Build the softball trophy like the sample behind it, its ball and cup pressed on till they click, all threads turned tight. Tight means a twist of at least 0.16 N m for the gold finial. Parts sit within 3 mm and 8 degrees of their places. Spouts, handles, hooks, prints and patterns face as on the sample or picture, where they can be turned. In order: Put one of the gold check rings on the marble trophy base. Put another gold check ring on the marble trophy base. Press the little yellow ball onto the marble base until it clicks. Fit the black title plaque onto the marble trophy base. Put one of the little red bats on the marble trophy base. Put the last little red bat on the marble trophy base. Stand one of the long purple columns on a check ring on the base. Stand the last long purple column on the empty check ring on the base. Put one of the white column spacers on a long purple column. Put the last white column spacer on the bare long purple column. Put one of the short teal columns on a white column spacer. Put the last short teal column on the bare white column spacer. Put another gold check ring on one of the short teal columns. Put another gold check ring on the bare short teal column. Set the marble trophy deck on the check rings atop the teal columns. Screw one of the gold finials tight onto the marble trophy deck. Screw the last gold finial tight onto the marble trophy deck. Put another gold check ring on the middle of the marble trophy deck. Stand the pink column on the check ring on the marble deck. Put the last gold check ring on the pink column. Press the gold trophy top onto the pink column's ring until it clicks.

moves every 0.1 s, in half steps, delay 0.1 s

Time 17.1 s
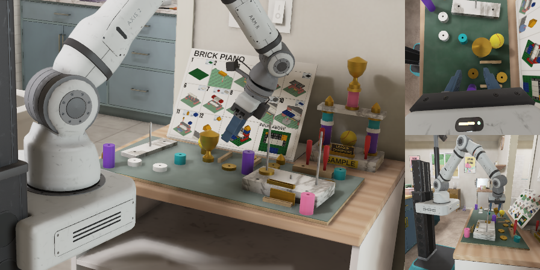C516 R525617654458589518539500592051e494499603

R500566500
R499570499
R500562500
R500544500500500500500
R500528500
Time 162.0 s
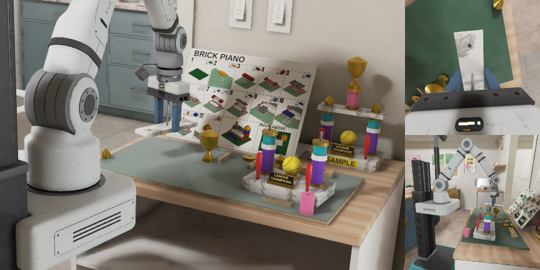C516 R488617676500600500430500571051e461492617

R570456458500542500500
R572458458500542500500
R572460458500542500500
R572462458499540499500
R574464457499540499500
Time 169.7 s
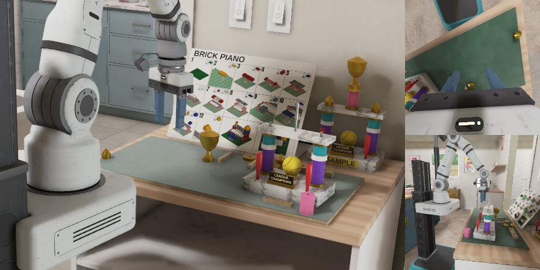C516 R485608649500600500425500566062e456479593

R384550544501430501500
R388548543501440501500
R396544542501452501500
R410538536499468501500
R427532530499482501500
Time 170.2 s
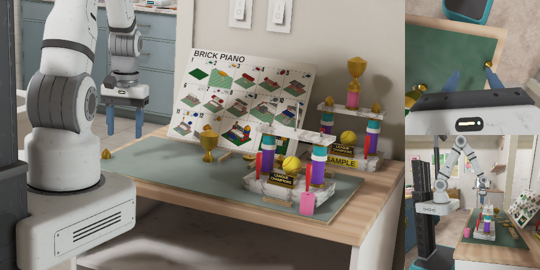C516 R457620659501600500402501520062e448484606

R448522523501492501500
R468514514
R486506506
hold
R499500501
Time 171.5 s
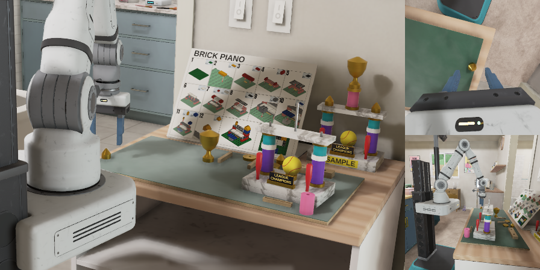C516 R448627663500600500401500514054e444488615

R500540500
R500526500
hold
R500502500
hold
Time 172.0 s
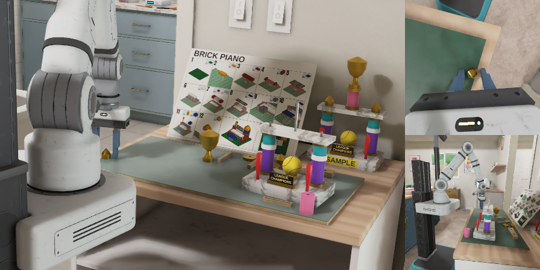C516 R448635663500600500401500514038e444493622

hold
R500500500500500500479
hold
hold
hold
hold
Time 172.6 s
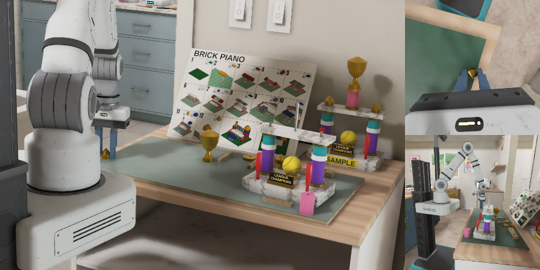C516 R448635663500600500401500514023e444493622

hold
R500500500500500500494
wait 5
R500486500
R504470498500498500500
R521448492500494500500
R541434483500486500500
R567424475500470500500
R584424469499452499500
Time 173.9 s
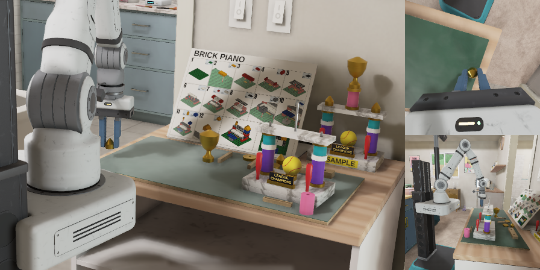C516 R452626662500600500400500510023e446487614

R597432465499438499500
R599440465499432499500
R602446462500428497500
R604448463500428497500
R605452462500426497500
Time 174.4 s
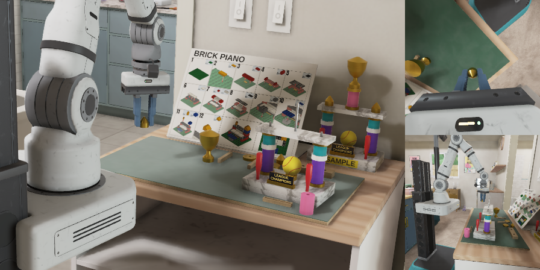C516 R475610654499600500408499460023e452480596

R606456463499426499500
R608458462499428499500
R611460462500428497500
R611462462500428497500
R611466462500426497500
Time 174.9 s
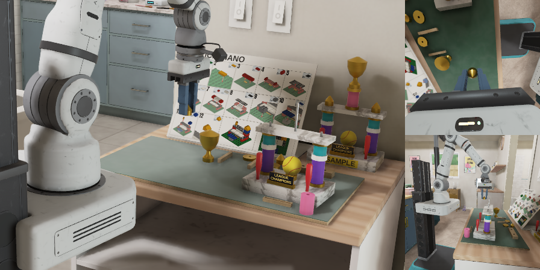C516 R501598644499600500450500414023e458478587

R612468463500426497500
R612472460500430497500
R609476460499440499500
R604482463499452499500
R590490469499468499500
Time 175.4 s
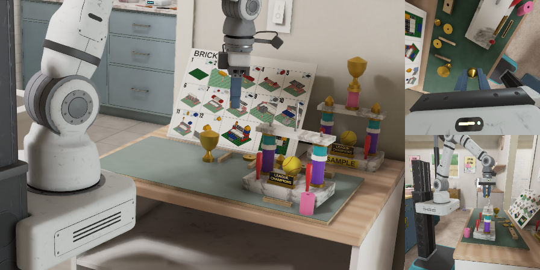C516 R529590634499600501508501400023e467480585

R572498477500482497500
R546506483
R525512491499498499500
hold
R503504500
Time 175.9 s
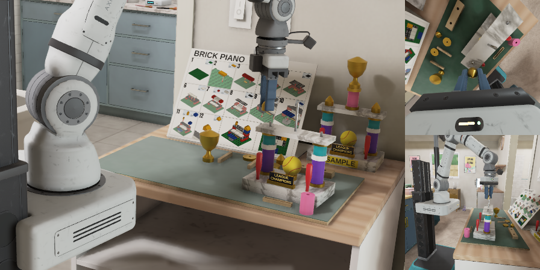C516 R545590628500600500523500403023e476483586

hold
hold
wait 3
R507508501
R513516504
R513524504
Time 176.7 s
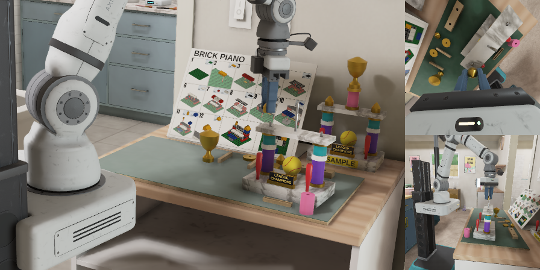C516 R545591628500600500523500403023e477484586

R506524503
R500522500
R500520500
R500518500
R500514500
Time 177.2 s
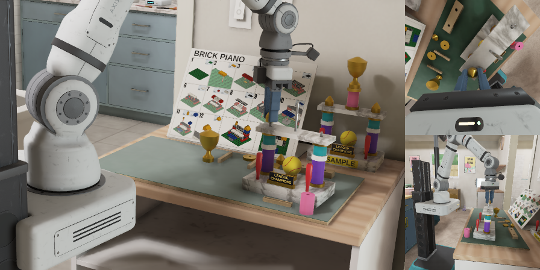C516 R547597628500600500523500403023e481486588

hold
R500504500
hold
hold
R500504500501512499500
R500504500501532499500
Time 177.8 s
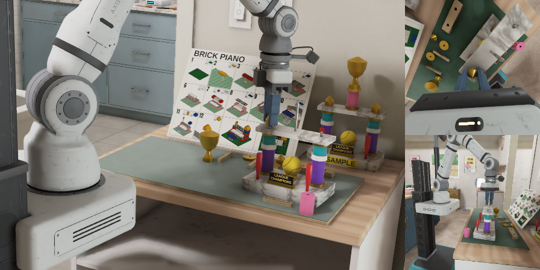C516 R547599628500600500523500403023e481486589

R500504500501568501500
R500504500501602501500
R500504500501622501500
R500504500501626501500
R500504500503626500500
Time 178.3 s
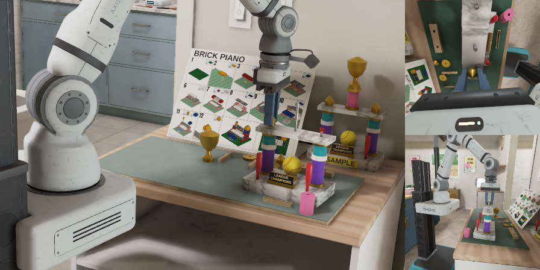C516 R547599628500600499451499413023e481486589

R500504500503626500500
R501504501503628500500
R501504501501628501500
R501504501501628501500
R501504501501626501500
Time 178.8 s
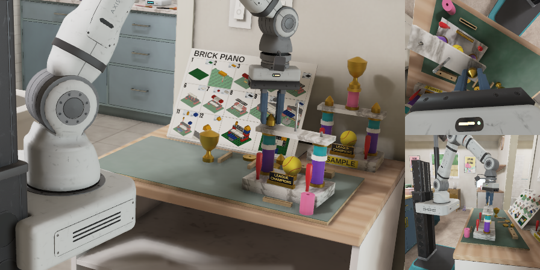C516 R547599628500600499400500503023e481486589

R501504501503626500500
R501504501503626500500
R501504501501628501500
R501504501501628501500
R500504500501628501500
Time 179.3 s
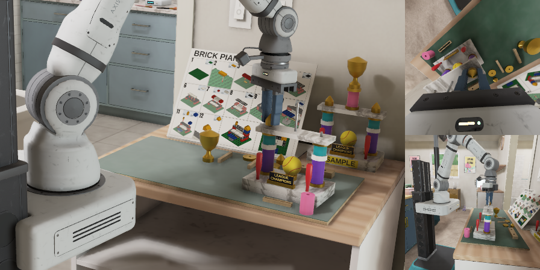C516 R547599628500600499456501590023e481486589

R500504500503626500500
R500504500503626500500
R500504500504626501500
R500504500504628501500
R500504500503628500500
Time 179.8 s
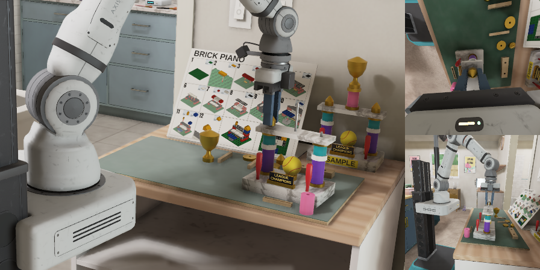C516 R547599628500600499559501581023e481486589

R500504500503626500500
R500504500503626500500
R500504500501628499500
R500504500500628500500
R500504500501626501500
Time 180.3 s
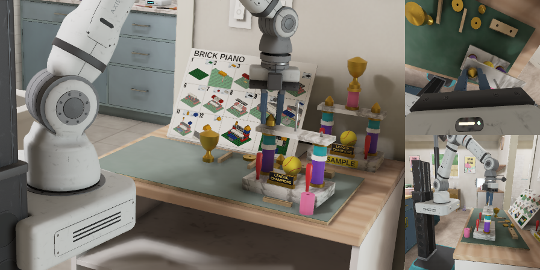C516 R547599628500600500599500484023e481486589

R500504500501618501500
R500504500500578500500
R500504500500534500500
hold
hold
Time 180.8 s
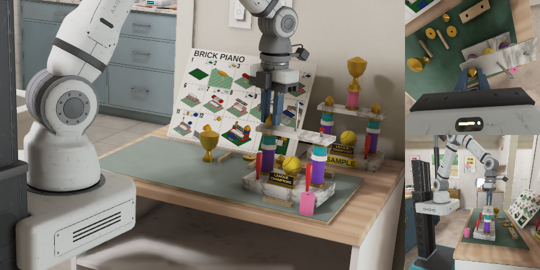C516 R547599628500600500568500426023e481486589

R500500500
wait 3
R500502500500488500510
R500504500500468500506
R500504500500430500500
R500502500500396500500
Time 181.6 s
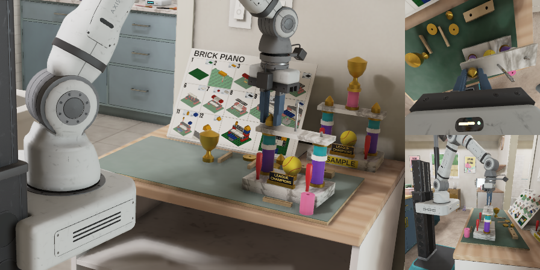C516 R547599628500600500578500437029e481486589

R500500500500376500500
R500498500500372500500
R500500500500372500500
R500498500499372499500
R500500500499372499500
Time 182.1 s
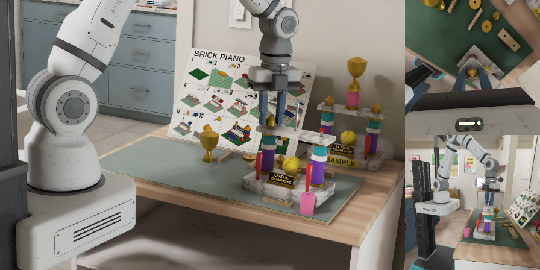C516 R547599628500600500593500537029e482486589

R500500500500372500500
R500500500500372500500
R501498499500372500500
R500498500499372499500
R500500500499372499500
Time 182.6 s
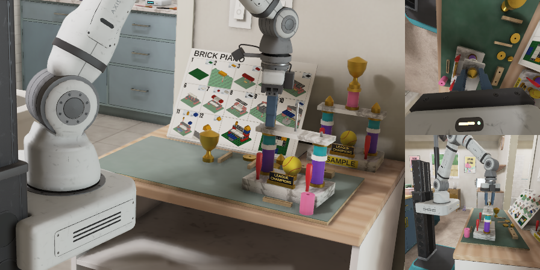C516 R547599628500600500508500600029e482486589

R500500500500372500500
R500498500500372500500
R500498500500372500500
R499500501500370497500
R500500500500372497500
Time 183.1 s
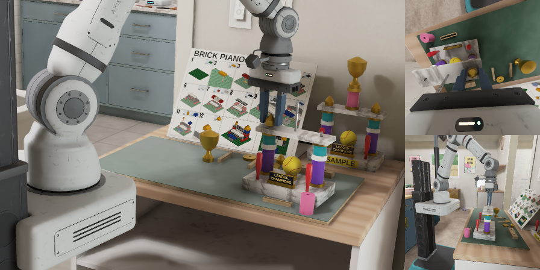C516 R547599629500600500414500551029e481486589

R500500500499372499500
R500498500499372499500
R500500500500372500500
R499500499500372500500
R499500499499372499500
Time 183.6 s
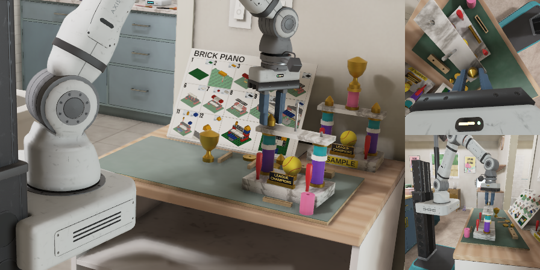C516 R547599629500600500416500445029e481486589

R500498500499372499500
R500498500499372499500
R501498499500372500500
R499500499500380500500
R500500500501420499500
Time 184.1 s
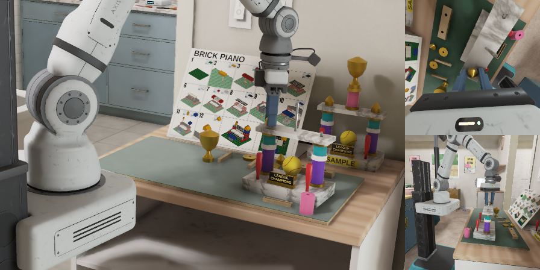C516 R547599628500600500512500401029e481486589

R500500500
R500500500500494500500
hold
hold
R500498500500514500489
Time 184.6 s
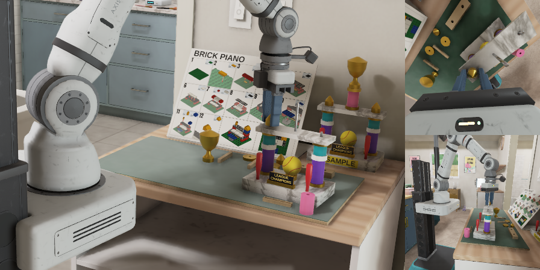C516 R547599628500600500536500407029e481486589

R500498500500534500500
R500500500500570500500
R500500500500604500500
R500500500501624501500
R500500500501628501500
